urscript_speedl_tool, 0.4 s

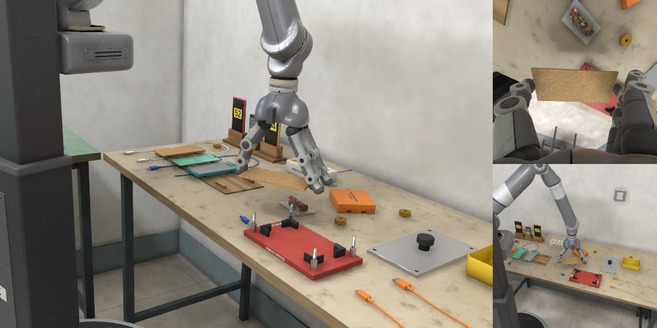R 85 336 1032, 1 100 0, 90 -1 -44, 145, tips 0 -86 176, 30 102 174, 0 83 179, -30 102 174. Base. Camera 458, 2 30 96, 100 -5 0

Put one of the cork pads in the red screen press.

speedl(in_tool([-0.157, 0.174, 0.039, 0.01, -0.02, 0.94]), a=5)
rq_move(37)
set_thumb([0.000, 0.000, 0.000])
set_index([0.000, 0.000, 0.000])
set_middle([0.000, 0.000, 0.000])
set_ring([0.000, 0.000, 0.000])
set_base([0.000, 0.000, 0.000])
